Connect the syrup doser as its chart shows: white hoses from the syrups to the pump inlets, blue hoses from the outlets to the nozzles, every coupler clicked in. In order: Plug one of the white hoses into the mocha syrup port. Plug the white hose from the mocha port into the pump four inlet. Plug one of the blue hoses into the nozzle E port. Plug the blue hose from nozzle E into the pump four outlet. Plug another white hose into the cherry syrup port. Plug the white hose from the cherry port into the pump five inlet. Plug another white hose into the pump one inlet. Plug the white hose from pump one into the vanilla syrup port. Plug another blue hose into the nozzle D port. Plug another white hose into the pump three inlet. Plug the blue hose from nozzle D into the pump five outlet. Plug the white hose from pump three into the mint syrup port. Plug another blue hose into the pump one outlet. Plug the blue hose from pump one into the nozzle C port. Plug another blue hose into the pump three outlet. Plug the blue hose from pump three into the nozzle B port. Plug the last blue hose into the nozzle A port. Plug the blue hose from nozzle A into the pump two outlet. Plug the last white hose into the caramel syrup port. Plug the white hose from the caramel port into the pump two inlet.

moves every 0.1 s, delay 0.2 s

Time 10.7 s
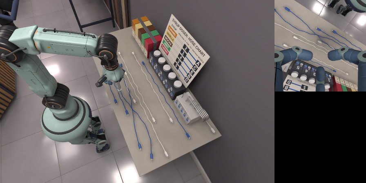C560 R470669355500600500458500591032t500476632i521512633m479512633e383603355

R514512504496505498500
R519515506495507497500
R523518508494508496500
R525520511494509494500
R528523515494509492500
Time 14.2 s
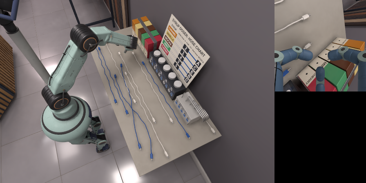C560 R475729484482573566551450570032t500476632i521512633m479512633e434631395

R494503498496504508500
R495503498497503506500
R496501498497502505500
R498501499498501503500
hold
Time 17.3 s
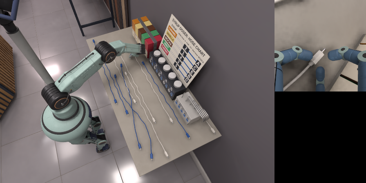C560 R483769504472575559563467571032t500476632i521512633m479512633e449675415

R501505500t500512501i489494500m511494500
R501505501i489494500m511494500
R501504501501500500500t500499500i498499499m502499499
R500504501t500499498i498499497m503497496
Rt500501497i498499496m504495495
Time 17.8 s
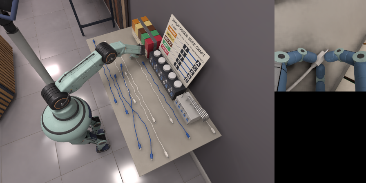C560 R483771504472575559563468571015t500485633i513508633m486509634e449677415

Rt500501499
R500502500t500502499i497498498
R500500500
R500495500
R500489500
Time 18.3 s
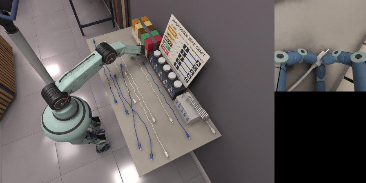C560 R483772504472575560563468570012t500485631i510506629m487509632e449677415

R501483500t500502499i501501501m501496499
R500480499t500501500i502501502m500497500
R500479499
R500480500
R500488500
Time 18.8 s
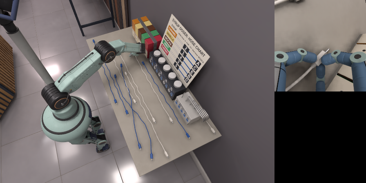C560 R483765504472575560563467570012t500484632i510506630m487508632e448672414

hold
hold
hold
R498497504502506501500t500502498m502497498
R496494507505513502500i499500500
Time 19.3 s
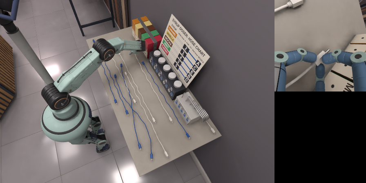C560 R483760504472575560563467570014t500484632i511506631m486508633e448669413

R496494507506517502500t500504498m503497498
R497496505507518501500i499499500
R498498505507518501500
R499499505506518501500
R499499505505519500500
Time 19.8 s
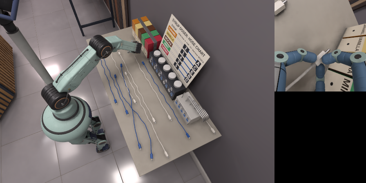C560 R482757507485569571578464551013t500484632i510506631m486508633e444661413

R498499505504519499500
R499500505504519499500i499500499m503495498
R500501506504519500500i498499499m504495498
R500501506503519500500i499500499m503495498
R500501506501518499500i499499499m504495497
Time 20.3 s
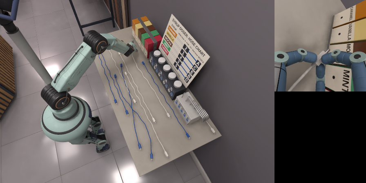C560 R482757510511562578590460518012t500485632i510505631m486508633e438655415

R500501506500517500500t500505497i499499499m504494496
R500502505500517500500i498499499m505494496
R501501505500516500500t500506496i497499498m506493495
R501501505499516501500
R501501505499515501500i498499499
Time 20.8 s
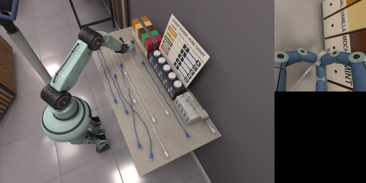C560 R483757513536560571591460488011t500485632i508504629m487508633e431654420

R501501505499515501500i500499500
R501501505498515501500m506492495
R502501505498515502500
R502502505498515503500i501500501
R502502505498516503500i502501502m504493496
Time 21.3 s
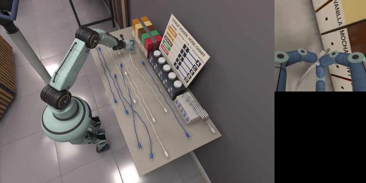C560 R484758515553562557585461464009t500485632i506504628m487508633e425656425

R502503506497518504500
R503504507497518504500t500505496i502501502m503493496
R504507509498514504500m504493496
R506508510499509503500m503493496
R505505507499505501500
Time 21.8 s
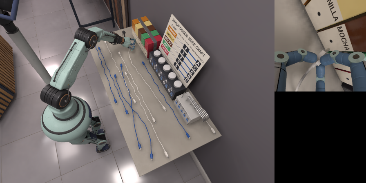C560 R486760518563568536573464442011t500485632i508504629m487508633e420664431

hold
hold
hold
R502500502501500499500i499499500m504493496
R504500503501501498500t500506496i499499499m505493495
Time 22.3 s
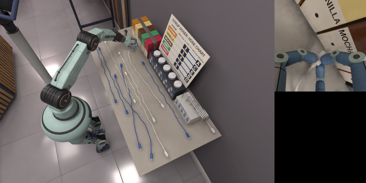C560 R487762520565571529568464436011t500484632i509504630m486508633e420671434

R505500504501502498500
R505501504501502499500
R506502503
R505502501
R504502500
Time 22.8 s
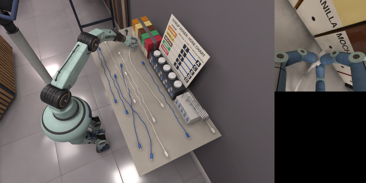C560 R489762522567569529566464434011t500484632i508504629m487508633e420674435

R504502500501500499500
R503500500502500495500
R501498501503500491500
R500496501504500490500
R501496501505500490500t500504497i501501501m503495497
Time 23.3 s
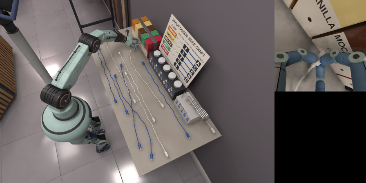C560 R492763522569566530565463433010t500484632i508504629m487508633e421676435

R503497501504501490500t500505497i500501501m505495497
R503499501504501491500i499500500m506494496
R504499502503500494500t500506496i498499499m508494495
R505499502502500496500t500507496i497499498m509493494
R505499501501500497500t500508495i497498497m510493493
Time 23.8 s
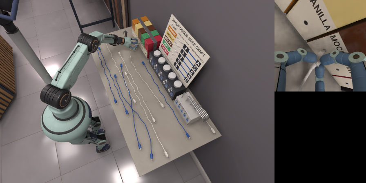C560 R492761523579551534557458430011t500484632i508504629m485507633e419677436

Ri497499498m511493493
hold
hold
hold
R500500500t500509494i497498498m512490491
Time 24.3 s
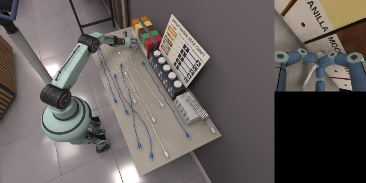C560 R493761523581547536556457429008t500485632i504503627m486508633e419678436

R499500499i496497497m512491491
Rt500503498i499499499m504497497
Rt500499500i501501500m499500500
Rt500497500i503502501m497501500
Ri503502501
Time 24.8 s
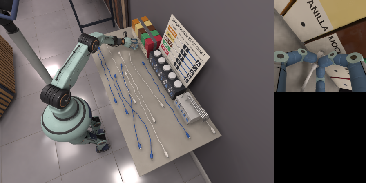C560 R493761523581546536556457429008t500485632i504502627m486508633e419678436

hold
Rt500501500
hold
R499501500
R497502498500500499500
R493503497501499497500
R492503497501499496500
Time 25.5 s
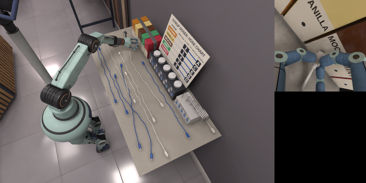C560 R493761523581546536556456429013t500483632i507504627m484510633e419678436

R494502498501499497500t500505500i503501505m505497499
R498501499i505503505
Rt500505500m505497499
R502500501t500500499i502501502m501500499
R503499501t500505496i493496496m508495494
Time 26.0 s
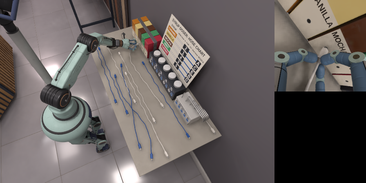C560 R490762522583542538555455430010t500487632i508505630m486508633e417678437

R504499501t500510493i485491489m515492488
R505498501m514492489
R508499502
R512500503t500510493i486492489m514492489
R514500504
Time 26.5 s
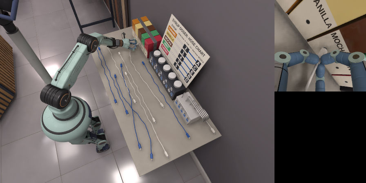C560 R490761522583542538555455430007t500489631i509504631m489506631e418678437

R515499504t500510494i487493490m514492490
R513499503
R513499504t500511493i486492489m515492489
R513500504t500512493i485492489m516492488
R513502503t500513493i484492488m517491488
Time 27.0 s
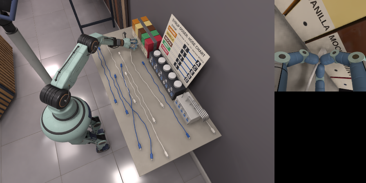C560 R492761523582542538555455430007t500488630i508504630m488506630e418679436

R513504503t500514492i484491487m518491487
R512504503i483491486m518490486
R507503501
R502502499
R498502498
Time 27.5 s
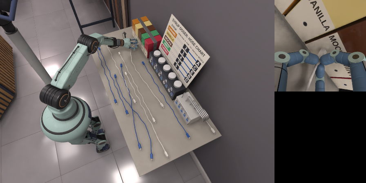C560 R492761523582542538555455430007t500488630i508504630m488506630e419679437

R496502497t500513492i484491487m517491486
Rt500512492i485492489m516491487
R498500498t500511493i490495494m513492489
Rt500509494i493496496m511493491
R498500499t500507495i494497497m509494493
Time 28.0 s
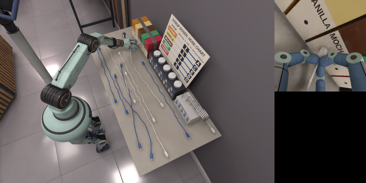C560 R491761522583542538555455430002t500489632i505502628m490506632e418678437

Rt500506496i496498498m507495494
R499500500t500502497i500501500m503497496
R499499500t500493501i509505503m495502499
R497494498t500487500i515509503m490505500
R494487494t500487501i515508503m488506501
R492482484m492504501
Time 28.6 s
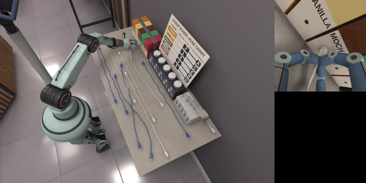C560 R491761522583542537555455430004t500489632i506504629m490507631e418678437

R491483473
R492487460499503501500
R493491452499506502500
R494494448499510503500
R496496448498514503500
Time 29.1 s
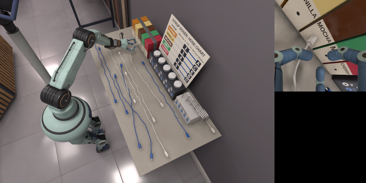C560 R487753511583542537554455429032t500476633i521512633m479512632e417663432

R501497450498517504500
R506498453499519505500
R511499455499519506500
R515500455499520506500
R518500457499519505500
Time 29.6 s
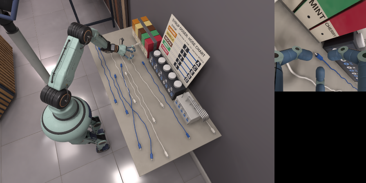C560 R487751483586548516539457419032t500476633i521512633m479512632e417650426

R520501458500519505500
R521501459501519506500
R522500458501519506500
R522500459501518505500
R521500459501518505500
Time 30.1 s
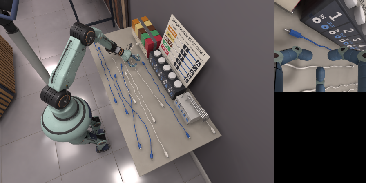C560 R497752459581557486513460409032t500476633i521512633m479512632e423647420

R521500458502518505500
R521500458502518504500
R522501458502518504500
R522501458503519504500
R522501457503519504500
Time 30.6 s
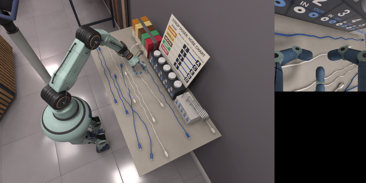C560 R508752436567565463486462408032t500476633i521512633m479512632e433646413

R521501458503517504500
R522502456504517504500
R523504455504517503500
R524507453503514502500
R524510453502511502500
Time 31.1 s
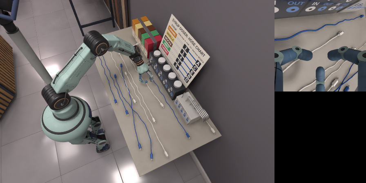C560 R520753413546572448459466416032t500476633i521512633m479512632e444648403

R522511457501507501500
R518510464
R514508472
R510506479500500500500
R505503489
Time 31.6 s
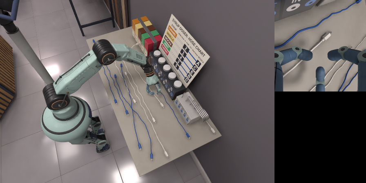C560 R532758390534575444446467423032t500476633i521512633m479512632e455653393

hold
hold
hold
R504503494500498500500
R509507487500495500500
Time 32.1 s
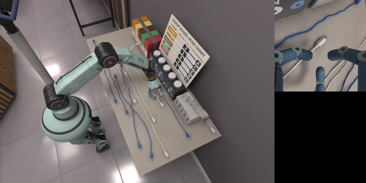C560 R535760385534575444446467423032t500476633i521512633m479512632e457654390

R512511481500492499500
R512513480499490499500
R510516483499493500500
R507518488500496500500
R504517493
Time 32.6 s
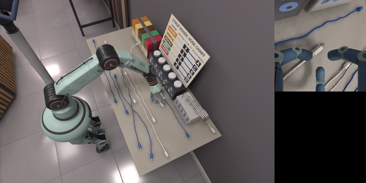C560 R539764378540575447454467418032t500476633i521512633m479512632e459655386

R502513498
R501508500
Rt500506500i495497500m505497500
R500504500t500512500i489494500m509494500
Rm509494500
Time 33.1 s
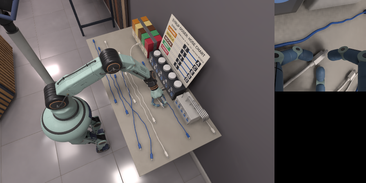C560 R542771375542575449457467416031t500477632i521512633m480512632e462659384

R500504499t500499500i498500499m500499500
Rt500499498i498499497m502497497
Rt500500498i498499497m503496496
hold
Rt500503500i497498499
